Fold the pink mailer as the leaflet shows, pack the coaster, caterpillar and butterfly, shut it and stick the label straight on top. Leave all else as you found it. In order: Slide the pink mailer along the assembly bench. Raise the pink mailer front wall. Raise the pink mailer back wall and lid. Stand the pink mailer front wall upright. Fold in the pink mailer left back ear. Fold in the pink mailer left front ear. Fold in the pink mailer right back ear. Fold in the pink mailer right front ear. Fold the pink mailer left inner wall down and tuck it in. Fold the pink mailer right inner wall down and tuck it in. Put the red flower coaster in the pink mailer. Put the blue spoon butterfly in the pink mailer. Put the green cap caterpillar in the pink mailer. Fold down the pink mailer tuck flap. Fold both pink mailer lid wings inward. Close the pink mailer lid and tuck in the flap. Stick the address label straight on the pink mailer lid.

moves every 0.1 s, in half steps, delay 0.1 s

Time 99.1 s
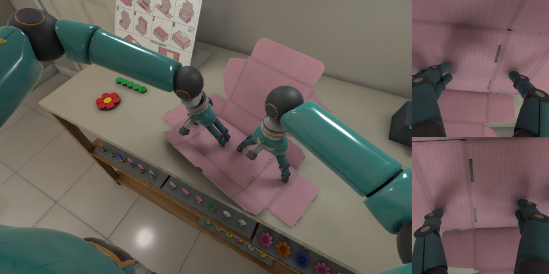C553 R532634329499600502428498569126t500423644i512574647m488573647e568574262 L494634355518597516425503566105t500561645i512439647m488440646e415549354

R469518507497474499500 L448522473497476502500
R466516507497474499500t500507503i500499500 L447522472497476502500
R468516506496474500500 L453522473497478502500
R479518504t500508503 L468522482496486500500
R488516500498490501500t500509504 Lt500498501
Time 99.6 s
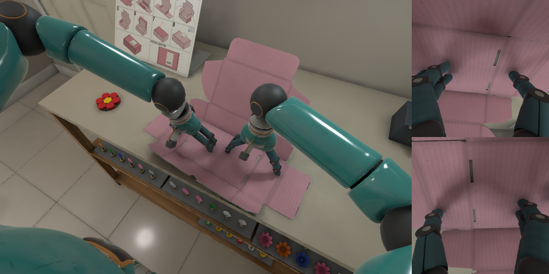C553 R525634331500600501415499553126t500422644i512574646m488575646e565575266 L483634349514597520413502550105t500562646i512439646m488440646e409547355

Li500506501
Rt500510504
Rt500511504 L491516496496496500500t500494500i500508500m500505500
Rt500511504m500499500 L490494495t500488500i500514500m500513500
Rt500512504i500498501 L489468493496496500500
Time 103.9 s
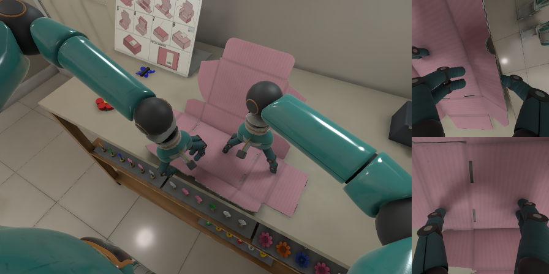C553 R524633332500600500415500553126t500426646i512574647m488574647e564573268 L479631327513599509421516441048t500533630i512468630m488468630e411546355

Rm500490503 L520478532
L521482534
L524486535t500498499
Rt500502500 L525492536
L526498538t500496498
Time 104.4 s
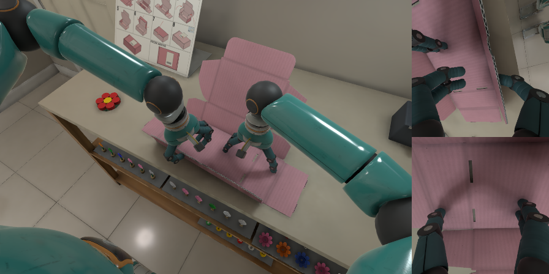C553 R524633332500600501416500554126t500426646i512574647m488574647e564573268 L485625335513599509421516441051t500536631i512468630m488468630e411545354

L522502531
L513504518t500494497
Rt500501501i500490503 Lt500493497
hold
Lt500494498
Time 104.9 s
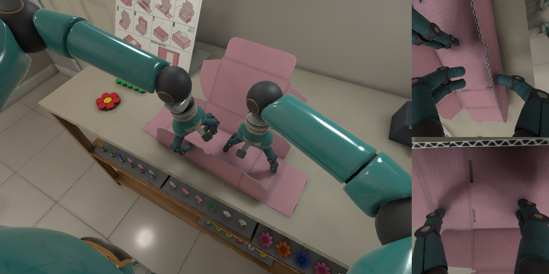C553 R524634333500600501416500554126t500426645i512574647m488574647e564573268 L488625340513599509421516441050t500535630i512468630m488468630e412545354

Lt500494498
Rm500491503
Lt500494499
L504504507e502492499
L513508520500502500500
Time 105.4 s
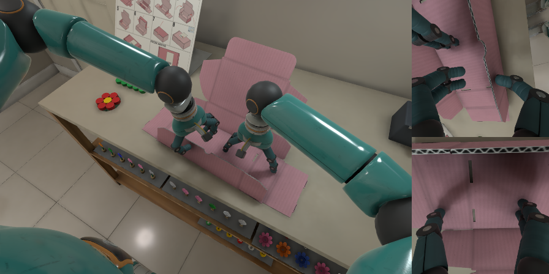C553 R524634333500600501416500554126t500425646i512574646m488574647e564573268 L488625340513599509421516441047t500533629i512468630m488468630e412545354

L521514534500504500500t500496500
L522520536t500497500
Rt500501500 L521524530
L516526523t500498500
L514528522t500498501
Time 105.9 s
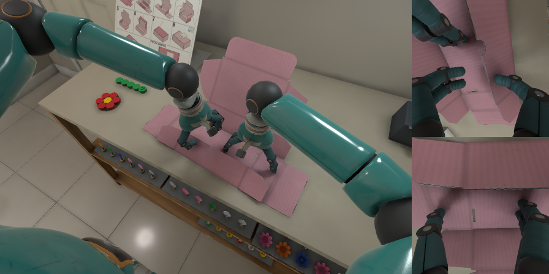C553 R524633333500600501416500555126t500425646i512574646m488574646e564574268 L491628346513599508420515442047t500532629i512468630m488468630e415547354

L512528519t500497502
L509528518t500496503
Lt500495504
L506524513
Rt500500501 Lt500494505
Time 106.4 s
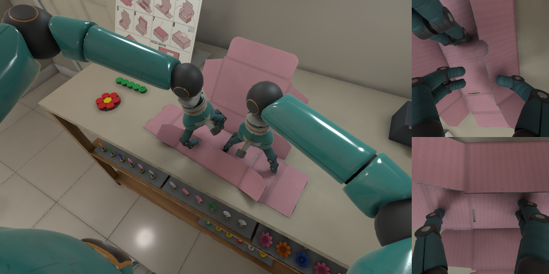C553 R524634333500600502417500556126t500425645i512574646m488574646e564574268 L493630347512599508420514442049t500534627i512468630m488468630e416549354

hold
Lt500493505
Ri500490504 Lt500492505
L506522513t500494509i500495506m500495506
L500506504503504498500t500500518i500491515m500491515
L493490493503506498500t500512522i500486515m500486515
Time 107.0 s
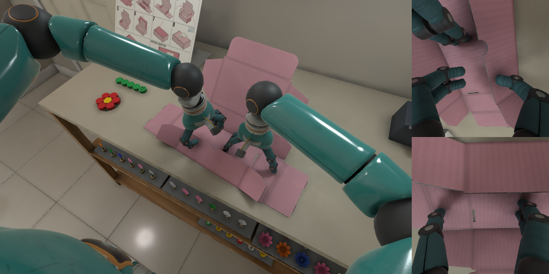C553 R524633333501600501417500556126t500425646i512574647m488574647e564574268 L492629347512599508420514442050t500532630i512466633m488466633e416548354

Rm500492504 L483488480501504497500
L473494465i500494504m500494504
Rt500500499 L471492461t500508502e481482500
Rm500492503 L470486462t500504498e480476498
L470458471501504497500t500503496
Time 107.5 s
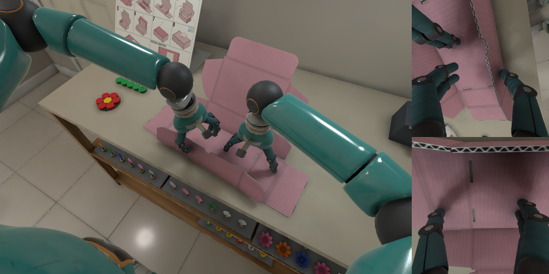C553 R524633333500600501417500555126t500425646i512574647m488574647e564574268 L487624340513599509418516444076t500546651i512453647m488453646e412544354

Rm500492502 L468428487503512493500t500502496
L460432520508526486500t500501497
L456450551512540478500
L457468567514548473500
L462476568514550473500t500500499
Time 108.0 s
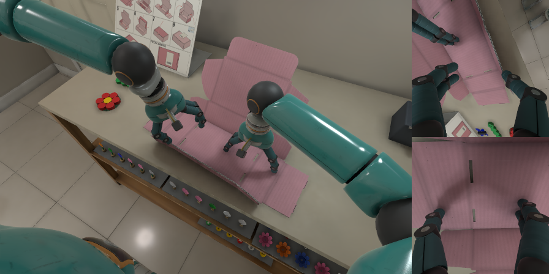C553 R524634333500600501417499555126t500425645i512574647m488574647e564574268 L478609341526596511412528461079t500548646i512452647m488452647e392537353

L468486567514550473500
Rt500501501 L476494564515550472500e415512473
L483504560516550473500
L489510558515550474500
Ri500491503 L491514557514550473500e463550493
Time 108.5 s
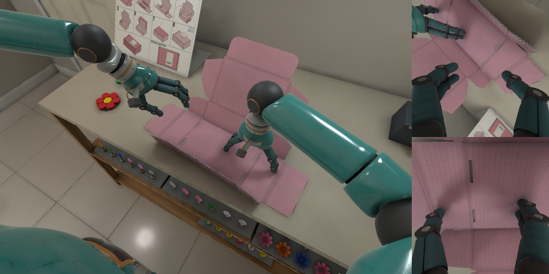C553 R524634333500600501417499555126t500425645i512574647m488574647e564574268 L470605358554584505416554508079t500548645i512452647m488452647e366541347

L491514557515550472500e471568499
Re491512508 L489514558516550473500e484576501
L492514556516550473500e503576508
L496516554515550472500
L499518548515552472500
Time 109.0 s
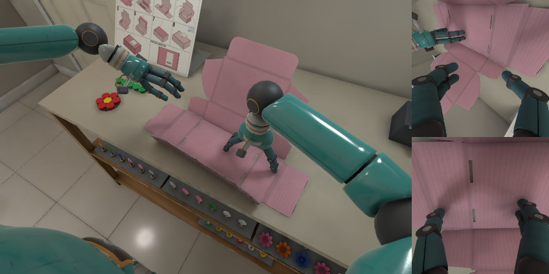C553 R524634333500600501417499555126t500425645i512574647m488574647e564574268 L467608374573566483450568553079t500548645i512452647m488452647e362562347

Rm500493503 L505516542515552472500
L509516537517550471500
L513518532516548473500
Rm500493502 L516522530516546476500
Rt500501501 L528534530512534481500
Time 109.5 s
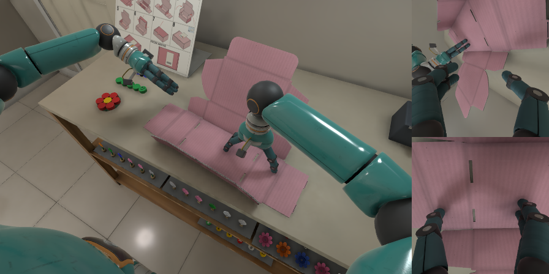C553 R524633333500600501417499555126t500425645i512574647m488574647e564574268 L468611382575552459494567574079t500548645i512452647m488452647e375575352

L536550527507520489500
L538554512502508496500
L536552494
L534546475e500518496
L530540461
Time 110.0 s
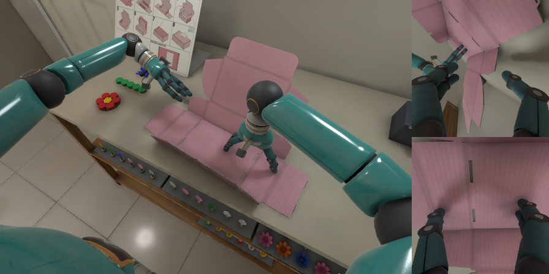C553 R524633333500600501417500555126t500425646i512574647m488574646e564574268 L477622385572547448515562577079t500548645i512452647m488452647e397583353

L519524470500500500500
Rt500501500m500494503 L507510489
hold
hold
L490490492
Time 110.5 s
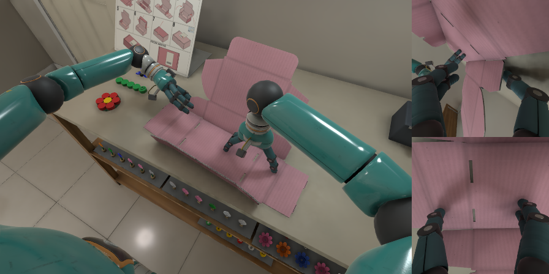C553 R524633333500600501417500555126t500425646i512574646m488574647e564574268 L481627379572547448515562577079t500548645i512452647m488452647e394586352

L481478477
L479478466
L485480460
Rm500493502 L494482457e457486496
L505484455e467484497
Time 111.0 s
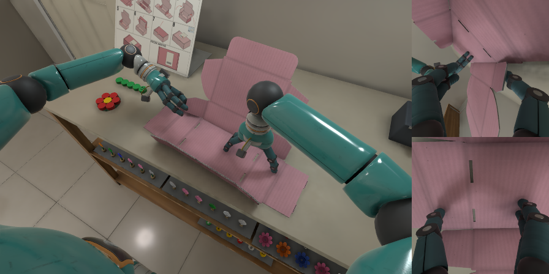C553 R524634333500600501417499555126t500425645i512574647m488574647e564574268 L477622372572547449514562577080t500549645i512452647m488452647e382584351

L516486457
L527490460
L535496465
L539504469t500499501
L542510476
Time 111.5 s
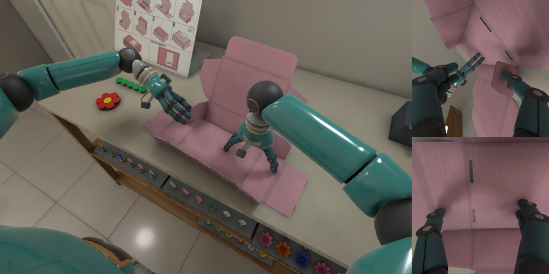C553 R524634333500600501417500555126t500425645i512574646m488574646e564574268 L482619360572547449514562577080t500549645i512452647m488452647e378583351

L543514483
L541516491
Ri500490503 L537518499t500499500e535506507
L529518505
L516512507
